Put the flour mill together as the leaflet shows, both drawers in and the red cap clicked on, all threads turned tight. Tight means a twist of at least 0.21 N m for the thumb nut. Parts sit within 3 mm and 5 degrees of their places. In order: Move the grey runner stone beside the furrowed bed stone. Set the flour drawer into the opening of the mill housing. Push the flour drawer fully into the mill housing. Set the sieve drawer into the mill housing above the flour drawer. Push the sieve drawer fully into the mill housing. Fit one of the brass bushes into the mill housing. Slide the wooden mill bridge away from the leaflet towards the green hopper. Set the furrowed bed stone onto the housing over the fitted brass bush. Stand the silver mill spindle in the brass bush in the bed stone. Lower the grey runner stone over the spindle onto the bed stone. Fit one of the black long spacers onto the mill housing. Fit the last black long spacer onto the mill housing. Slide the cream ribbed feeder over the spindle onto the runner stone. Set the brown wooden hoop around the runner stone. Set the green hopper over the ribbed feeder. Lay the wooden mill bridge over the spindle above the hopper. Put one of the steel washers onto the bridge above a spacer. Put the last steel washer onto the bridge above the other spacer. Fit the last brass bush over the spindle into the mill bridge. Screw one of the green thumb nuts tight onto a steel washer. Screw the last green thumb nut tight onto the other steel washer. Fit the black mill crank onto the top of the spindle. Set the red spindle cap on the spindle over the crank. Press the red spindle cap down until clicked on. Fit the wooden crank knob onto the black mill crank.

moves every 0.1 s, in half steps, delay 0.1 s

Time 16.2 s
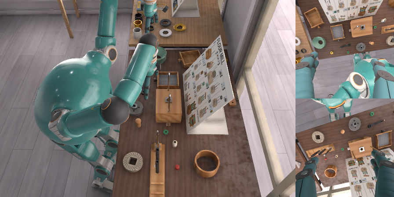C552 R493718441500600499526501596126t500425646i512574647m488574647e464672373 L494694512500600501474501403126t500575645i512426647m488426647e445667558

hold
R498492501e518520500 L498492501e508500507
R496474502499500498500e539540502 L494476501499500498500e513492513
R498460501e544542511 L496462500e511476512
R500460500499500498500e533530517 L498460501e504462507
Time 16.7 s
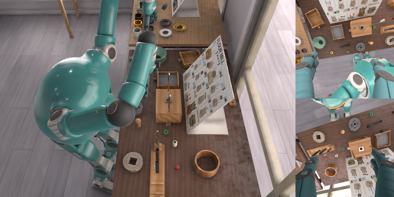C552 R492713441500600499526501596126t500425646i512574647m488574647e468676374 L493690512501600500474500403126t500575645i512426647m488426647e446667559

R502474499e525530519 L502472499e502464504
R504494498499500503500e518530513 L506492499501500502500e507480501
R505508497e512522505 L508506498e509498500
hold
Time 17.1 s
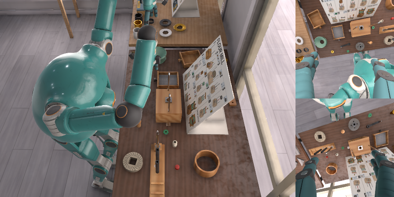C552 R493709441500600499527501596126t500425646i512574647m488574647e474682377 L494686512500600501475501403126t500575645i512426647m488426647e447660560

hold
hold
R490490485e487482479 L488506486500502500500t500497500i500503500m500503500
R483484462500504500500e474468457 L481520471501506502500t500495500i500505500m500505500
